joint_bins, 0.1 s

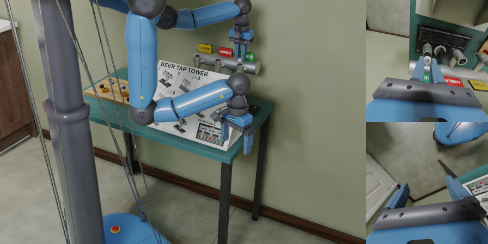R joints 41 -10 125 0 -113 -41, 290 -401 186, 1 -1 -100, 0 100 -1, 94. L joints -25 56 44 -4 -96 45, 678 -49 298, 8 3 -100, -35 94 0, 18. Torso joints 771. Base. Camera -616 -1202 969, 55 66 -50, 76 -64 -1

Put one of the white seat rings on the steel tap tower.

128 128 128 128 128 128 255 128 126 130 127 129 128 0 128 128 128 128
